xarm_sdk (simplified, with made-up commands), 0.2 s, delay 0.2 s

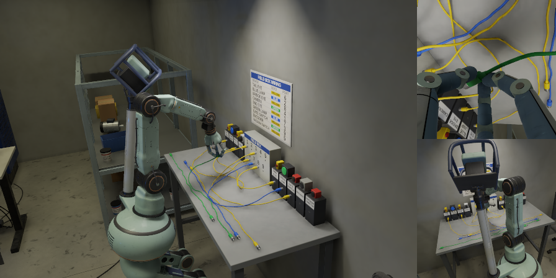R 368 61 143, 24 9 -97, -55 83 -6, 5, tips 0 -22 145, 2 1 144, -7 0 146. Base. Camera -449 -1506 937, 41 84 -37, 88 -46 -7
arm.set_servo_cartesian([367.8, 61.1, 143.0, -176.6, 14.3, -145.7])
arm.set_gripper_position(32)
arm.move_thumb(0.0, -22.5, 144.8)
arm.move_index(2.0, 0.7, 144.3)
arm.move_middle(-7.4, 0.4, 145.6)
base.move(0.0, 0.0, 0.0)

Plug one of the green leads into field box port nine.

arm.set_servo_cartesian([409.1, -23.9, 116.2, -176.1, 14.1, -161.5])
arm.set_gripper_position(200)
arm.move_thumb(0.0, 5.2, 128.9)
arm.move_index(-30.6, -17.1, 110.5)
arm.move_middle(29.6, -17.3, 109.7)
base.move(-0.1, 0.0, 0.0)
